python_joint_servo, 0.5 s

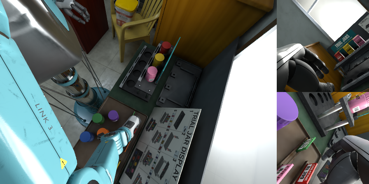R joints -30 66 -47 88 -81 -30 118, 147 -459 920, 15 -30 -94, 90 44 0, 43, tips 15 7 124, 15 86 125, 6 43 74. L joints -26 50 -33 111 2 19 18, 246 141 1080, 42 -52 -75, -48 57 -67, 22, tips 15 -28 125, 21 -65 125, 4 -65 126. Torso joints 609. Base. Camera 85 -481 1578, 27 24 -93, 79 -61 7
right.servo_j([-0.521, 1.145, -0.817, 1.533, -1.415, -0.517, 2.056])
right.gripper.move(0.043)
right.move_thumb(0.015, 0.007, 0.124)
right.move_index(0.015, 0.086, 0.125)
right.move_middle(0.006, 0.043, 0.074)
left.servo_j([-0.454, 0.872, -0.579, 1.935, 0.034, 0.338, 0.317])
left.gripper.move(0.022)
left.move_thumb(0.015, -0.028, 0.125)
left.move_index(0.021, -0.065, 0.125)
left.move_middle(0.004, -0.065, 0.126)
torso.move(0.609)
base.move(0.000, 0.000, 0.000)

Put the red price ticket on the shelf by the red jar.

right.servo_j([-0.491, 1.096, -0.824, 1.464, -1.454, -0.501, 2.092])
left.move_thumb(0.015, -0.029, 0.125)
left.move_index(0.021, -0.064, 0.125)
